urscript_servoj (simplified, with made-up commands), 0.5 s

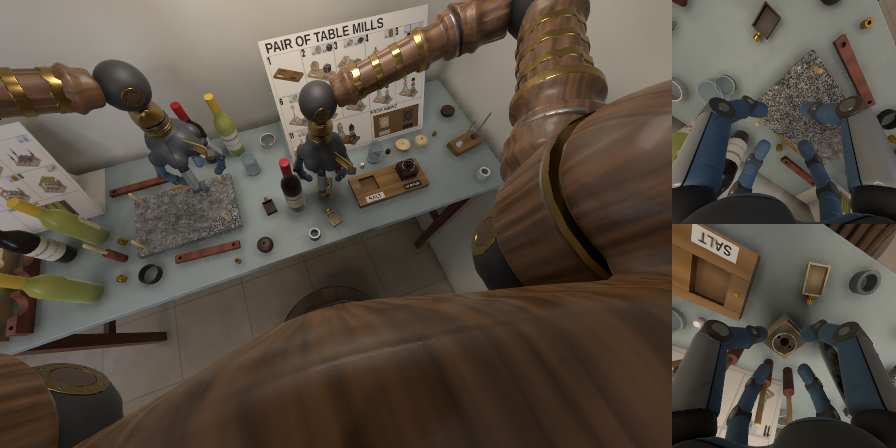R joints 42 93 -113 126 79 -70 14, 517 -131 952, 0 0 -100, 33 94 0, 69, tips 0 -45 179, 45 0 179, 0 44 179, -45 0 179. L joints 47 104 -110 117 93 -66 70, 599 206 1019, 0 0 -100, -100 -5 0, 70, tips 0 45 179, 45 0 179, 0 -45 179, -45 0 179. Torso joints 402. Base. Camera 92 -19 1621, 36 -13 -92, -34 -94 0
right: servoj([0.7359, 1.6186, -1.9655, 2.1922, 1.3708, -1.2198, 0.2508])
right: rq_move(164)
right: set_thumb([0.000, -0.045, 0.179])
right: set_index([0.045, 0.000, 0.179])
right: set_middle([0.000, 0.044, 0.179])
right: set_ring([-0.045, 0.000, 0.179])
left: servoj([0.8235, 1.8095, -1.9279, 2.0461, 1.6234, -1.1470, 1.2220])
left: rq_move(163)
left: set_thumb([0.000, 0.045, 0.179])
left: set_index([0.045, 0.000, 0.179])
left: set_middle([0.000, -0.045, 0.179])
left: set_ring([-0.045, 0.000, 0.179])
set_torso([0.402])
set_base([0.000, 0.000, 0.0000])

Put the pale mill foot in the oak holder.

right: servoj([0.7191, 1.5654, -2.0294, 2.1601, 1.2881, -1.1959, 0.2750])
right: set_ring([-0.044, 0.000, 0.179])
left: servoj([0.8223, 1.8066, -1.9315, 2.0452, 1.6193, -1.1451, 1.2232])
left: rq_move(164)
left: set_thumb([0.000, 0.044, 0.178])
left: set_index([0.044, 0.000, 0.179])
set_torso([0.404])
set_base([0.000, 0.000, 0.0002])
